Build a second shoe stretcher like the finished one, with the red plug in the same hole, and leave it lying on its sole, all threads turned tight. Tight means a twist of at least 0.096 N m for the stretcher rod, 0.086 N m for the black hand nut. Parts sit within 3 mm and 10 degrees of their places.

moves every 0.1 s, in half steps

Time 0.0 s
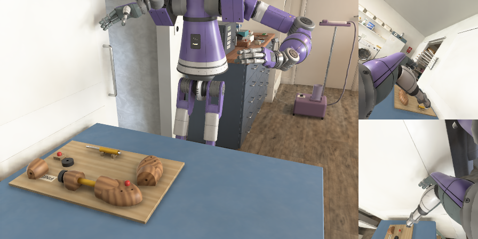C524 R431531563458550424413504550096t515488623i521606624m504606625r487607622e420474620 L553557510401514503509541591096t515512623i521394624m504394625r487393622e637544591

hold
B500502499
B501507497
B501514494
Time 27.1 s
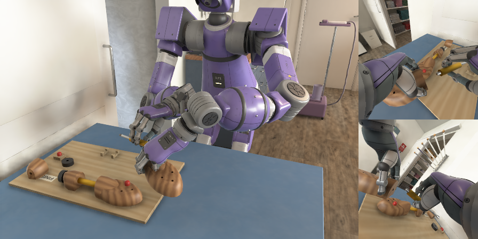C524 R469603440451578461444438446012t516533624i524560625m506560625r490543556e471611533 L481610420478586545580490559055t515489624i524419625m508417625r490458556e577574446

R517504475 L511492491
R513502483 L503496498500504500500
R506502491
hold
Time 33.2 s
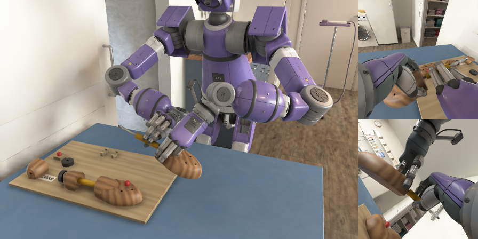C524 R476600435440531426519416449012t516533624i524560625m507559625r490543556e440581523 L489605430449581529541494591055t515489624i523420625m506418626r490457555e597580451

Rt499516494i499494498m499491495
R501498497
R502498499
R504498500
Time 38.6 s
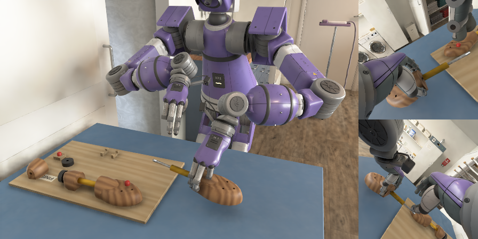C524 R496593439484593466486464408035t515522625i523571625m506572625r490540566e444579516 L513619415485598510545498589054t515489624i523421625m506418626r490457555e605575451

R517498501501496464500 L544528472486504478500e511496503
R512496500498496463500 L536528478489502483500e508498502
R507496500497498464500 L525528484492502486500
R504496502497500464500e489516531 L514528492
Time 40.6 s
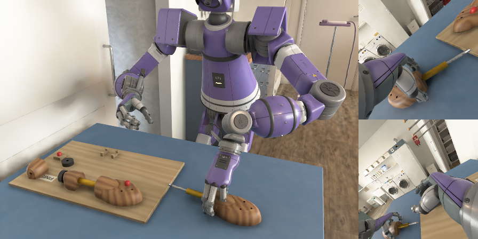C524 R469593451564534431429493430035t515522625i523571625m506572625r490540566e440598572 L523633409502600500548500588076t515499624i524408625m506407625r490459563e607577452

R424526548492526479500 Lt500498500r500501503
R438524541492522484500 Lr500501502
R455520533493516488500
R474510519497510495500e515504524
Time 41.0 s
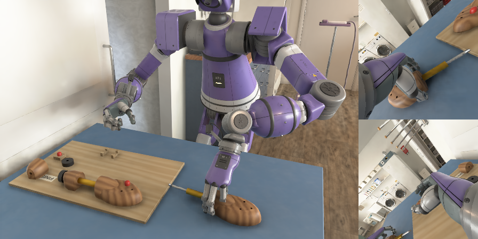C524 R455597459557522421419499441035t515522625i523571625m506572625r490540566e447600586 L523633409502600500548500588072t515497624i524410625m506410625r490460566e607577452

Re503500508
L503500498503500508500
L505500497507502515500
L508500497512502519500
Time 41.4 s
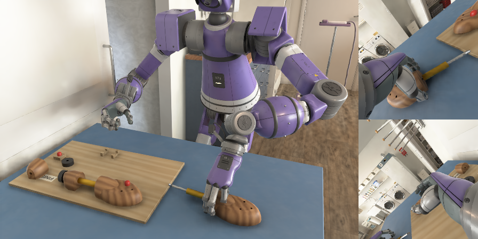C524 R453597460555521419417500444035t515522625i523571625m506572625r490540566e447600587 L524633409498600501548500588072t515497624i524410625m506410625r490460566e609576453

L511500495514502522500
L511502495516502525500
L508502495513502525500
L508502495511502521500
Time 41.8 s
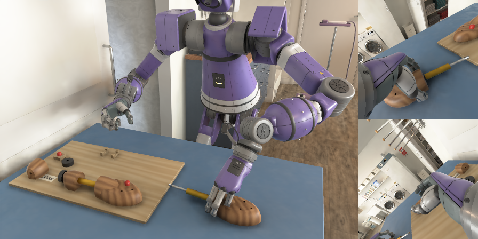C524 R453597460555521419417500444035t515522625i523571625m506572625r490540566e447600586 L525633408479597513550500587072t515497624i524410625m506410625r490460566e615575456

L507500496509502518500
L505500497506500510500
L502502499502500503500
L498500501
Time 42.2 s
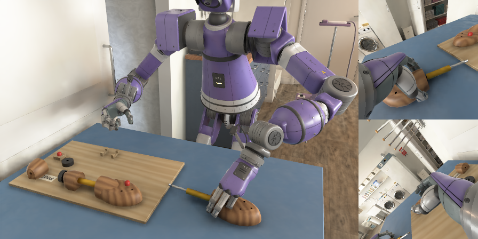C524 R453597460555521419417500444035t515522625i523571625m506572625r490540566e447600586 L526633408471594517550500586072t515497624i524410625m506410625r490460566e617575457

hold
Lt500499500i500501500m500501500
L501502502503498501500
L501506502503496501500
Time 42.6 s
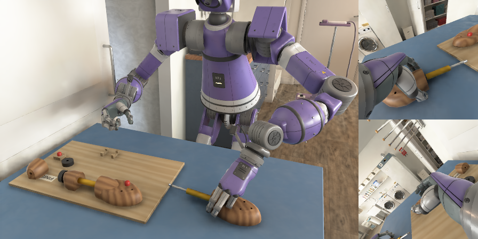C524 R453597460555521419417500444035t515522625i523571625m506572625r490540566e447600586 L526633408471594517550500587071t515496624i524410625m506410625r490460566e617575457

L502506499501496502500
L501508502503496501500
hold
L501508502502498499500
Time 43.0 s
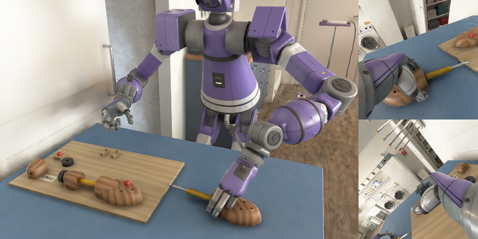C524 R453597460555521419417500444035t515522625i523571625m506572625r490540566e447600586 L526634408470594517548500588071t516496624i524411625m506410625r490460566e617575457

hold
Lt499495501i500503500m500503500
Lt499493500i500505500m500505500
Li500505500m500505500
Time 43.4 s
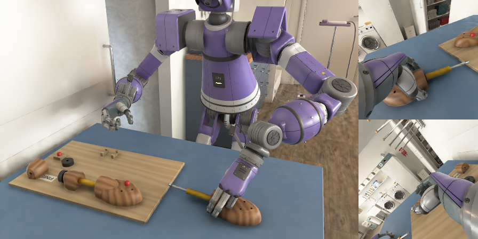C524 R453597460555521419417500444035t515522625i523571625m506572625r490540566e447600586 L526634408470594516547500588065t515493624i524413625m506413625r490460566e617575457

Lt500501500i500505500m500505500
Li500505500m501500500
Li500505500
Lt500499500i500501500m500501500
Lt501477498i499510499m499511498r500500499
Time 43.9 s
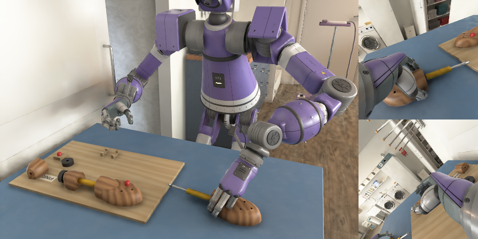C524 R453597460555521419417500444035t515522625i523571625m506572625r490540566e447600586 L526634408470594516547500588062t515493624i524418625m507414626r490460566e617575457

Lt503456490i498521497m499522495r500500497
Lt506443480i497529493m499529491
Lr500500497
Lt506443478i497531492m499530491r500500497
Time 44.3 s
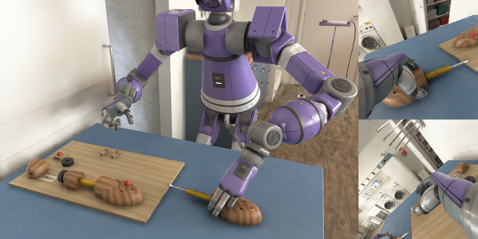C524 R453597460555521419417500444035t515522625i523571625m506572625r490540566e447600586 L526634408470594517548500588057t515490625i524420625m506417625r490460563e617575457

Lr500500497
Lr500500497
hold
L501506502r500499497
L501498502
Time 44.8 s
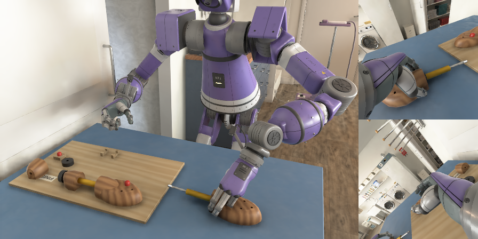C524 R453597460555521419417500444035t515522625i523571625m506572625r490540566e447600586 L526634408469594517547499588056t515490625i524419625m507417625r490459559e617575457

L498490501
L489474502501502502500t505443477r500499498
L475460506502506503500
L454454512505510504500e476486480
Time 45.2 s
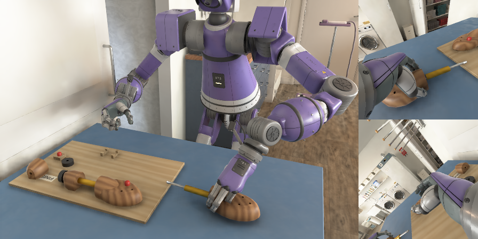C524 R453597460555521419417500444035t515522625i523571625m506572625r490540566e447600586 L524629409469593519549499587056t515490625i523420625m507417625r490458557e617574456

L437452516509514506500
L428452517511516507500
L425454519512518509500
L426456518512520509500
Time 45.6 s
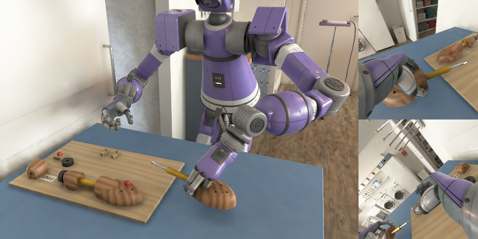C524 R453597460555521419417500444035t515522625i523571625m506572625r490540566e447600586 L510621412468590528558495582056t514489625i523420625m507417625r490458556e607573451

L425456519514522510500
L425456519514524510500
R500500500 L428458517515526512500
R504488495506502499500 L435462512517526513500
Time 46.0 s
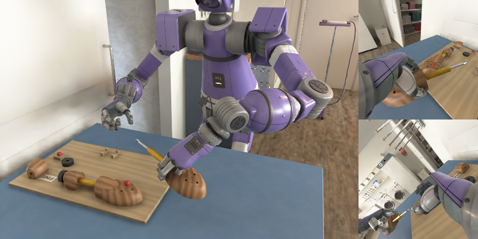C524 R453597460555521419417500444035t515522625i523571625m506572625r490540566e447600586 L494611417468584543571492570056t514489625i523420625m507417625r490458556e592573447

R510474489514502500500 L444470512517526513500
R517460482520502502500 L456474509515524512500
R522456479524504501500 L471484506511518510500
R523470476520504502500 L488492503505510504500
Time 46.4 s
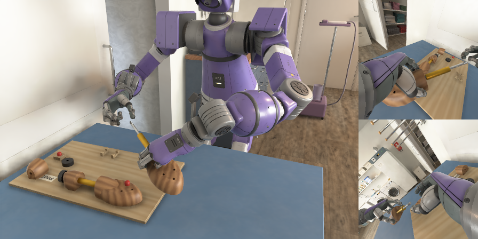C524 R456591456553532421416507447035t515522625i523571625m506572625r490540566e443599578 L482605420470575559585492553056t514489625i523420625m507417625r490458556e578573446

R524486471513502502500
R524504466
R522514467
R518514472
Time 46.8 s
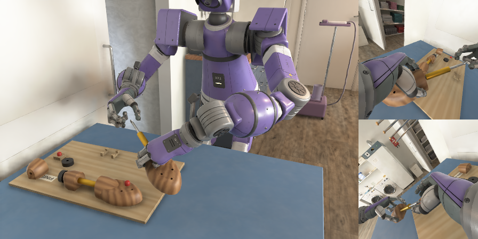C524 R461590450552537423415510448035t515522625i523571625m506572625r490540566e445603567 L482605420471575560586492551056t514489625i523420625m507417625r490458556e577573446

R515510479496498505500 L500498500
R509506488477484535500e495496515
R503504493457468567500e479480542
R502502499446462580500
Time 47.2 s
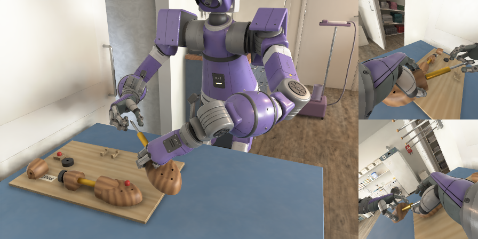C524 R464592446552538423424479439035t515522625i523571625m506572625r490540566e444602569 L482605420471575560585492551056t514489625i523420625m507417625r490458556e577573446

R503500501443460583500
R503504501445460582500
R502502499446460583500
R502502499446460583500
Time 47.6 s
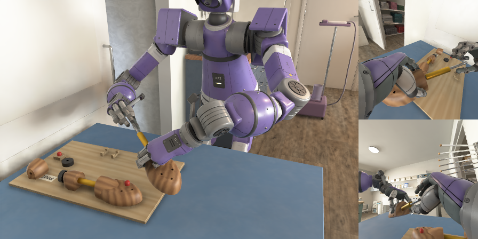C524 R464592446551537423467425442035t515522625i523571625m506572625r490540566e438596569 L482605420471575560585492551056t514489625i523420625m507417625r490458556e577573446

R502500499446460583500e483484447
R503500498446458583500
R503500498444458584500
R501500497446460583500
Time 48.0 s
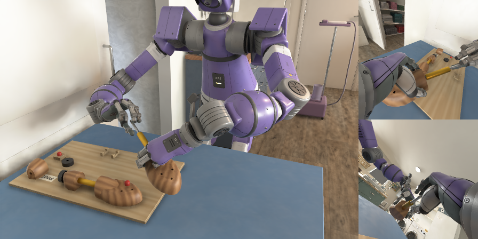C524 R464593445551537422543411486035t515522625i523571625m506572625r490540566e435592556 L482605420471575560585492551056t514489625i523420625m507417625r490458556e577573446

R502500496446460583500
R503498498448458582500
R503498498448458582500
R501500497448460582500
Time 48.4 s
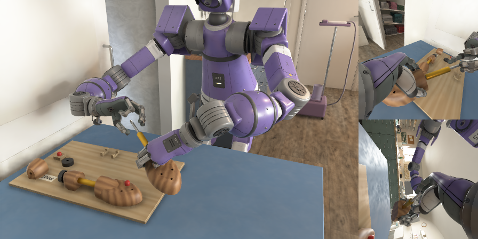C524 R465593445552536423583459536035t515522625i523571625m506572625r490540566e432584542 L482605420471575560585492551056t514489625i523420625m507417625r490458556e577573446

R503500498448462582500
R503500498448462582500
R502500499446460583500
R502500499446460583500
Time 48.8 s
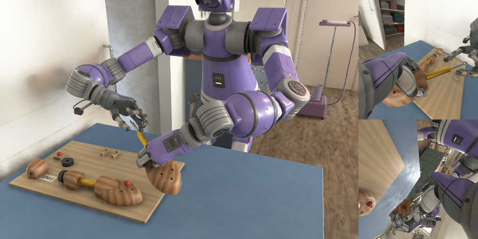C524 R465593444552536423571533563035t515522625i523571625m506572625r490540566e429575536 L482605420471575560585492551056t514489625i523420625m507417625r490458556e577573446

R502500496448462582500
R501500497446462583500
R502502499448462582500
R501500497448462582500
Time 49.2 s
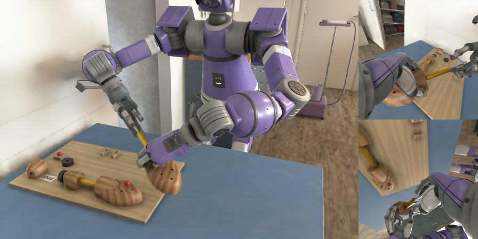C524 R465594444552537423522581554035t515522625i523571625m506572625r490540566e426570538 L482605420471575560585492551056t514489625i523420625m507417625r490458556e577573446

R502500496446462583500
R501502497446462583500
R501502497446460583500
R501500497444460584500
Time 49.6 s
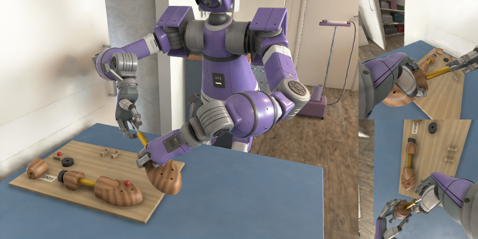C524 R466594443552537423448585506035t515522625i523571625m506572625r490540566e424569544 L482605420471575560585492551056t514489625i523420625m507417625r490458556e577573446

R502500499449464577500 Lt508443477m498530491r500499499
R503500501468478546500
R500500500490494514500
hold
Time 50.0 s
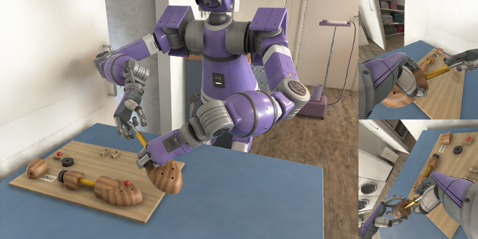C524 R467594443552537423423558476035t515522625i523571625m506572625r490540566e424571549 L482605420471575560585492551056t515489625i523419625m505417625r490457555e577573446

R499500498500502500500
hold
hold
R497504499498500497500t500503500i500497500m500497500
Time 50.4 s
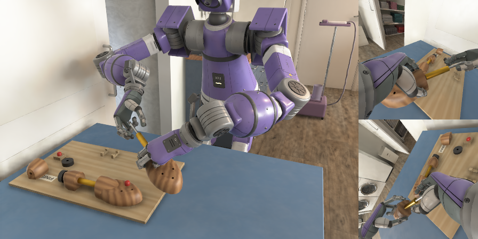C524 R466594443552537423422558476035t515522625i523571625m506572625r490540566e424571549 L482605420471575560585492551056t515489625i523419625m505417625r490457555e577573446

R496508498495498496500t500505499i500498500m500498500
R500512493495498496500t501512498i500495499m500495499r500500498
R507512489498498497500t500503500i500497500m500497500r499500500
R511512484499498498500t500505499i500497499m500497499r500500499 Lt505443477i499531492m500529491
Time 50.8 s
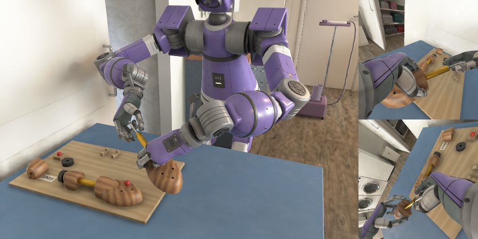C524 R467596441554534423424560474023t515529624i523567625m506568625r490540565e424573549 L482605420471575560585492551056t515489625i523419625m505417625r490457555e577573446

R513508483t499497501i500500501m500499501r500500501e504504481
R512506485
R507504489t500497501
R505502492
